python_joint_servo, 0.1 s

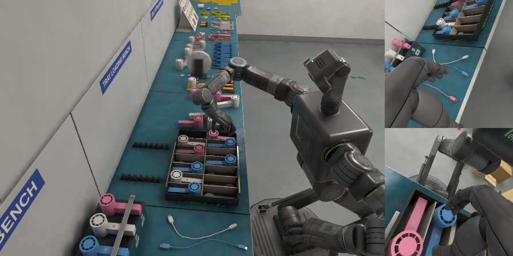R joints 106 48 -97 99 129 -101 -108, 390 -213 891, 1 -1 -100, -95 31 -1, 62, tips 15 8 124, 23 85 125, 6 85 125, -10 41 65, -22 40 58. L joints 114 107 -70 112 125 -95 -36, 277 440 1031, 0 0 -100, -62 78 -1, 96, tips 15 12 123, 21 -106 124, 4 -106 125, -13 -107 122, -28 -104 102. Torso joints 195. Base. Camera 633 759 1736, -8 -77 -64, -100 10 0
right.servo_j([1.854, 0.831, -1.698, 1.724, 2.255, -1.761, -1.889])
right.gripper.move(0.062)
right.move_thumb(0.015, 0.008, 0.124)
right.move_index(0.023, 0.085, 0.125)
right.move_middle(0.006, 0.085, 0.125)
right.move_ring(-0.010, 0.041, 0.065)
right.move_little(-0.022, 0.040, 0.058)
left.servo_j([1.987, 1.872, -1.215, 1.956, 2.183, -1.660, -0.622])
left.gripper.move(0.096)
left.move_thumb(0.015, 0.012, 0.123)
left.move_index(0.021, -0.106, 0.124)
left.move_middle(0.004, -0.106, 0.125)
left.move_ring(-0.013, -0.107, 0.122)
left.move_little(-0.028, -0.104, 0.102)
torso.move(0.195)
base.move(0.000, 0.000, 0.000)

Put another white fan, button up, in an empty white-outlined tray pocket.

right.servo_j([1.852, 0.998, -1.708, 1.667, 2.240, -1.773, -1.886])
right.move_index(0.023, 0.084, 0.125)
right.move_ring(-0.010, 0.040, 0.066)
left.servo_j([1.983, 1.874, -1.223, 1.957, 2.180, -1.654, -0.627])
torso.move(0.197)
